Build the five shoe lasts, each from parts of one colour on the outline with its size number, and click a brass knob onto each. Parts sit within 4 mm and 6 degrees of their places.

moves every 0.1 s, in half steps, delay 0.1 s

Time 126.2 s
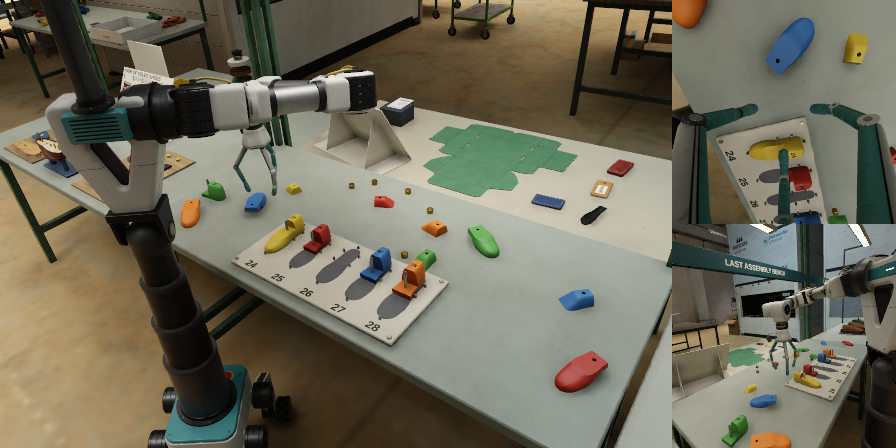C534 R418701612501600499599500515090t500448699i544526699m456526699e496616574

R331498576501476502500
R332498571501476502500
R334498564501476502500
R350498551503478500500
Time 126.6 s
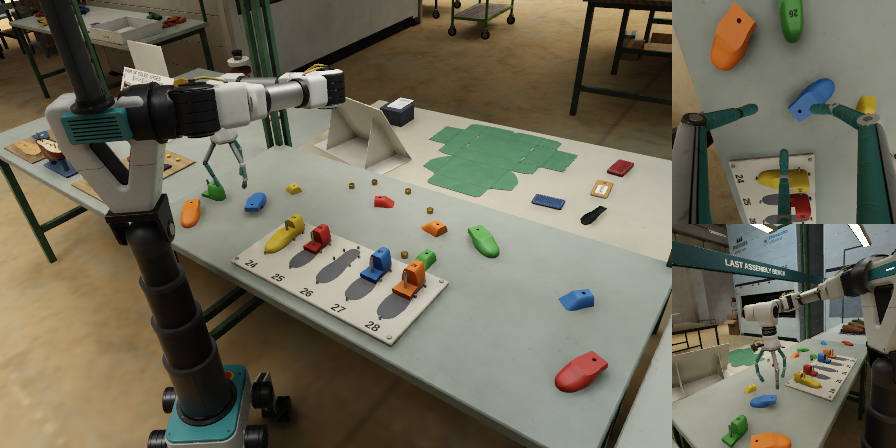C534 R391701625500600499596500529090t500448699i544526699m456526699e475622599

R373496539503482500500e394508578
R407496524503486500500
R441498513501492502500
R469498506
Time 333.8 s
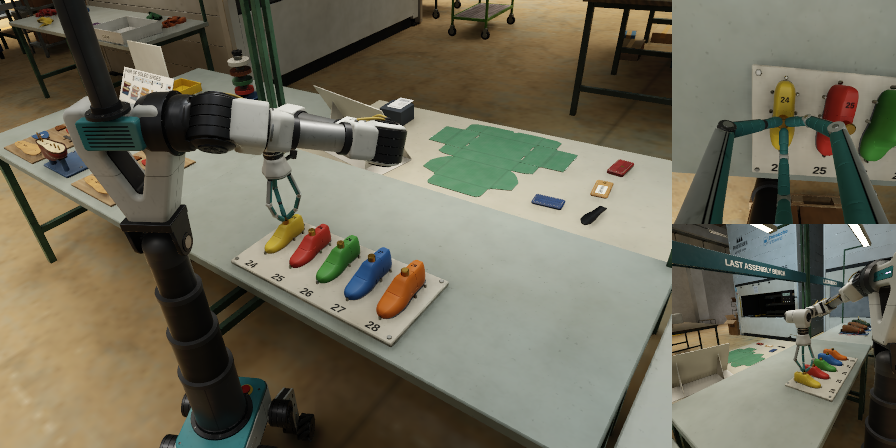C534 R441712582500600500543500410007t500491700i507505699m490506699e514634533

R497498500
R496498498
Rm500501500
Rt500501500i499499500m502499499
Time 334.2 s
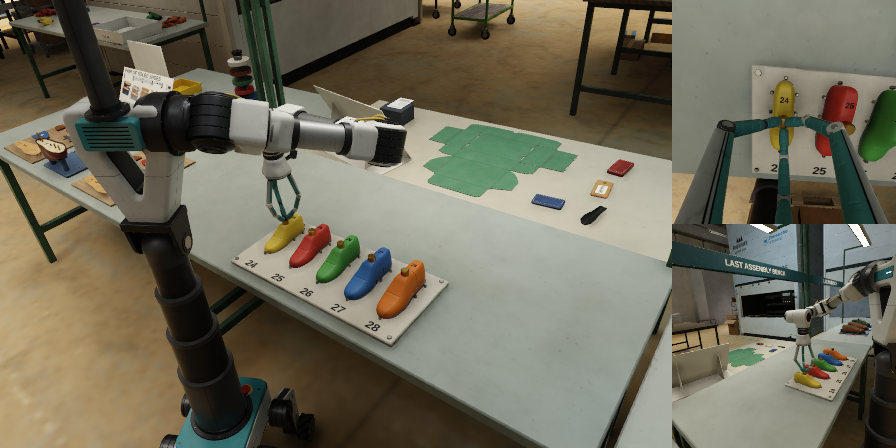C534 R441712582501600500543500410007t500490699i506504700m489507700e514634533

Rt500504499i495496498m506496498
hold
Rt500505498i493496497m507496498
Rt500510496i487492494m512493495
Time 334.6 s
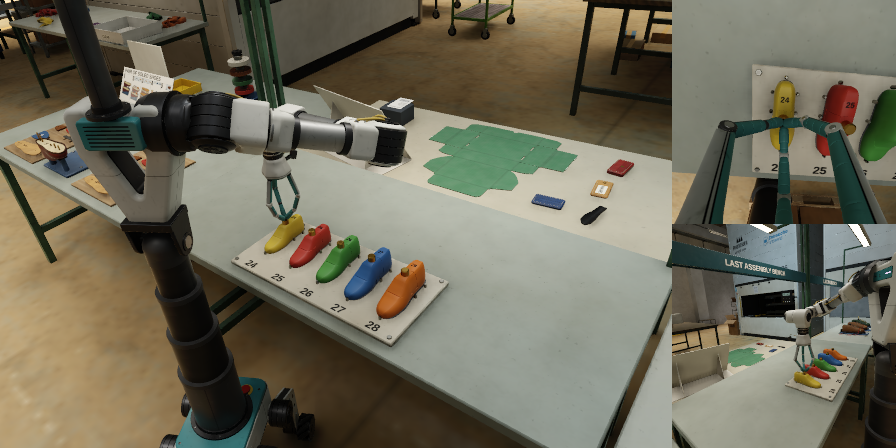C534 R441712582500600500543500410000t500493698i504502699m493503698e514634533

R496492498t500513495i482490492m517491493
R495482497m516491493
R486462498500496500500t500500502i499499501m501500502
R485466497t500501502m502500502
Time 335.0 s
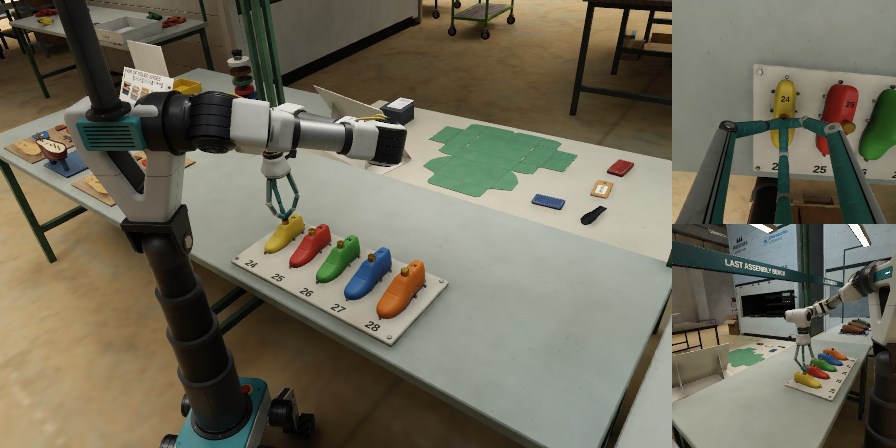C534 R441710582500600500544500410000t500494698i504502699m494502699e514634533

Rt500502501m503499501
Rt500504499i495497498m505497498
Rt500506498i492495497m508496497
hold
R500494497t500501499i496498498m503499498
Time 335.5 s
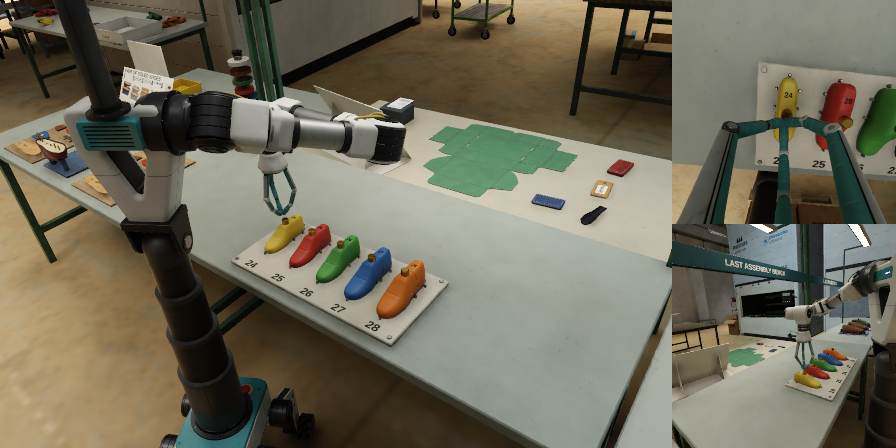C534 R439708582500600500545500411000t500494700i504503700m495503700e514633535

R505488496500502500500t500483500i514508500m486508500
R523466490500510500500t500463500i533519500m468519500
R546438481500518500500t500460500i538522500m464521500
R580408466500530500500
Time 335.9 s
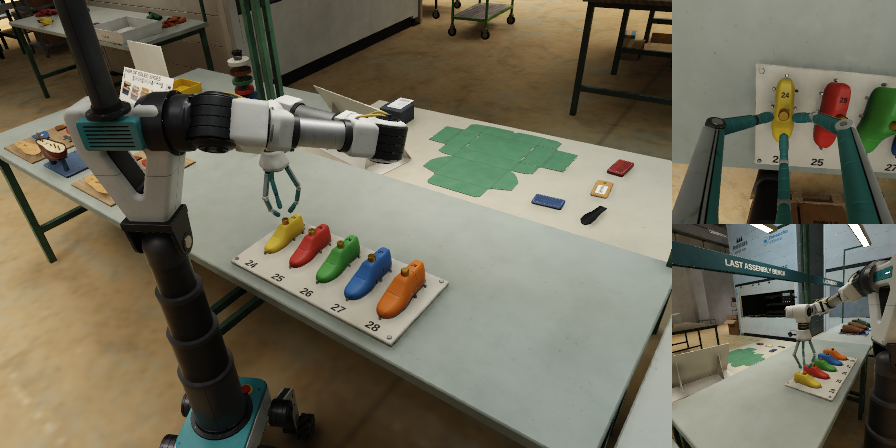C534 R443703581500600500541500409065t500459700i533519701m467519701e516630531

R609388445500542500500t500490499
R626388424500552500500
R630404406500556500500
R614432403500552500500
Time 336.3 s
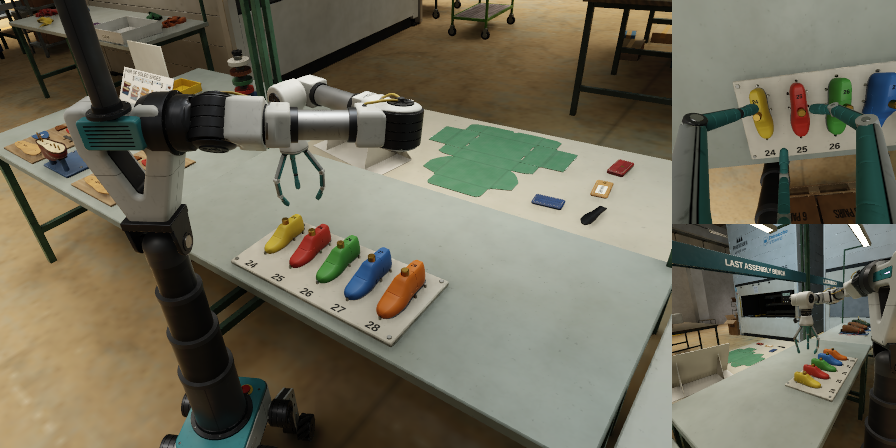C534 R462686570500600500516500401088t500449699i544525700m457525700e522608505

R592460410499544498500
R563480431499534498500
R537492456499522498500
R517498476e484468454
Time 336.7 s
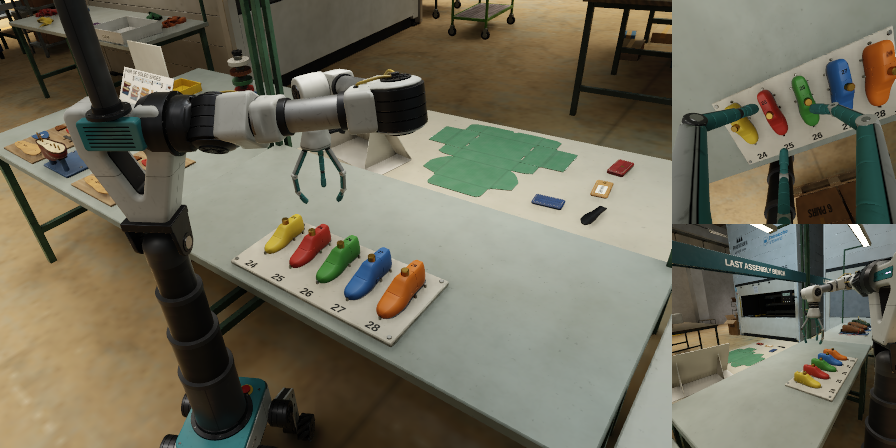C534 R475681558500600500494500400088t500449699i544525700m457525700e518589483

Re492488476
R500498497500502500500
R499498498
hold
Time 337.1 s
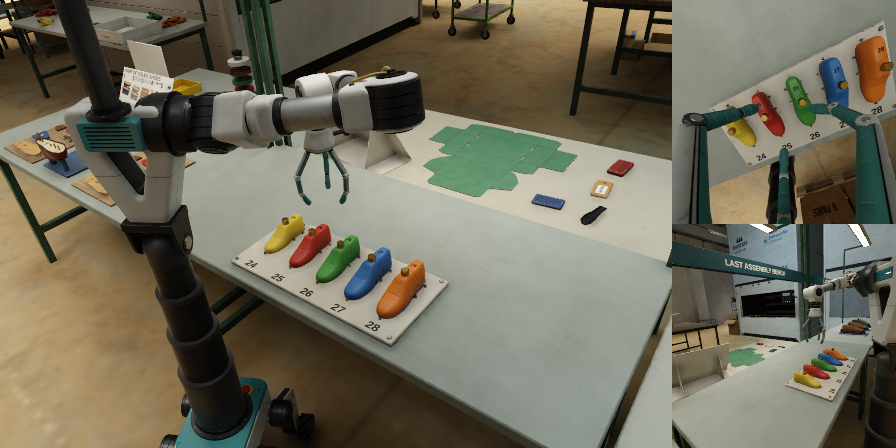C534 R476682556500600500492500400088t500449699i544525700m457525700e517588481

hold
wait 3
R496498501
hold
hold
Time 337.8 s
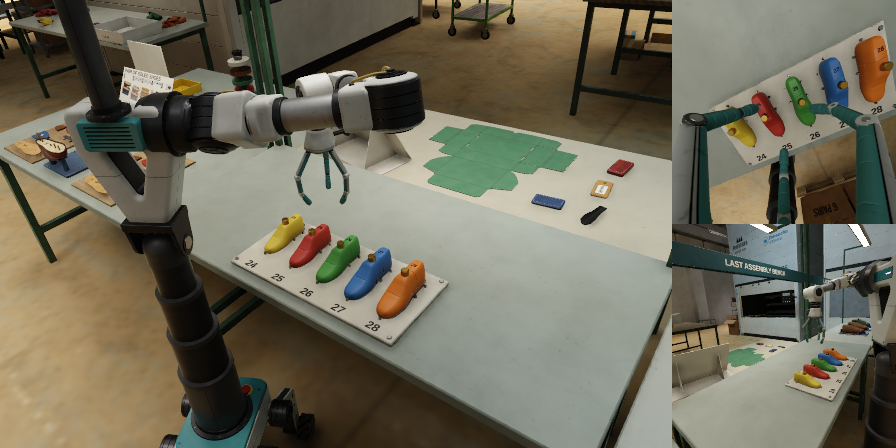C534 R476682556500600500492500400088t500449699i544525700m457525700e517588481

hold
hold
hold
hold
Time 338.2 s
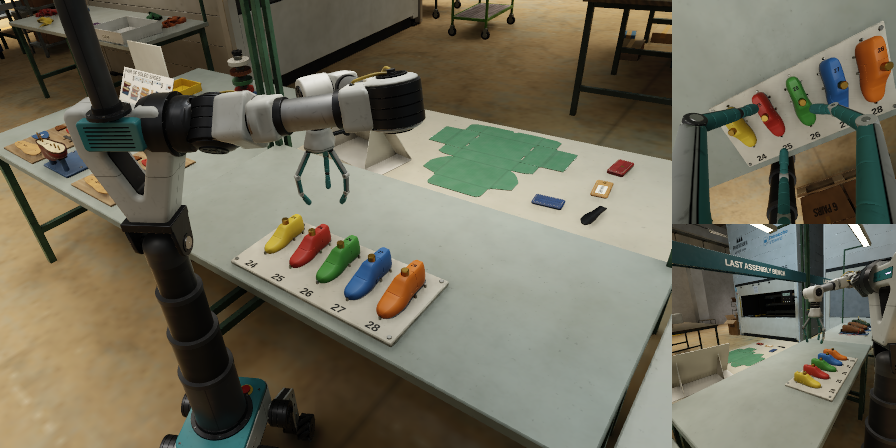C534 R476682557500600500492500400088t500449699i544525700m457525700e518588481

hold
hold
hold
hold
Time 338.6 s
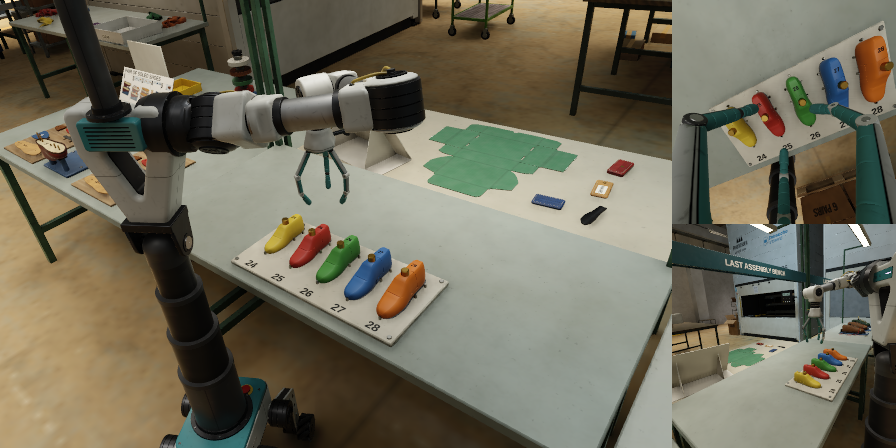C534 R476682557500600500492500400088t500449699i544525700m457525700e518588481

done
